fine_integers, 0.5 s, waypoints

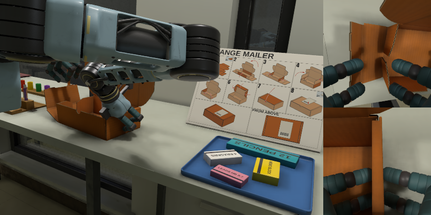R 451 -101 876, 55 -1 -84, -4 -100 -1, 7, tips 19 -11 106, 19 12 107, -19 13 107, -19 -9 105. L 442 169 982, 16 -16 -97, 4 -98 17, 32, tips 19 25 110, 19 -24 110, -19 -24 110, -19 24 110. Base. Camera -158 -618 1174, 81 52 -27, 55 -83 5
45114,-10120,87636,30049,-566,9005,699,1872,-1082,10568,1857,1237,10731,-1857,1264,10733,-1857,-936,10525,44217,16857,98190,29655,761,2360,3219,1874,2456,10984,1857,-2383,11043,-1857,-2372,11019,-1857,2378,11029,0,0,0

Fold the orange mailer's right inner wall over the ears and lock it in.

45135,-9940,87381,30002,-560,9058,702,1872,-1182,10568,1857,1139,10761,-1857,990,10612,-1857,-639,10368,45272,23996,91003,24369,-362,-159,3307,1875,2456,10884,1857,-2483,10943,-1857,-2472,10919,-1857,2478,10929,-8,-10,-4
